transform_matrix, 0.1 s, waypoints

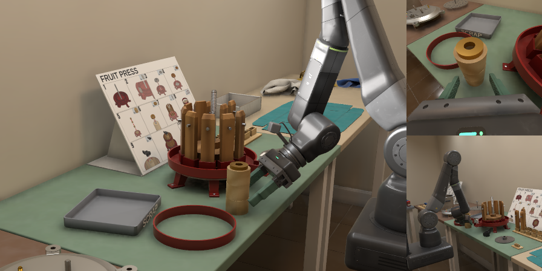R 405 125 40, 57 54 -62, 69 -73 0, 70. Base. Camera -51 1274 542, 43 -86 -28, -89 -45 2
matrix: 0.450 0.686 0.572 0.405 0.422 -0.728 0.541 0.125 0.787 -0.002 -0.616 0.040; gripper: 0.070
base: 0.000 0.000 0.000

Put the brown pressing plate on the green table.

matrix: 0.449 0.686 0.573 0.380 0.421 -0.728 0.541 0.097 0.788 -0.001 -0.616 0.067
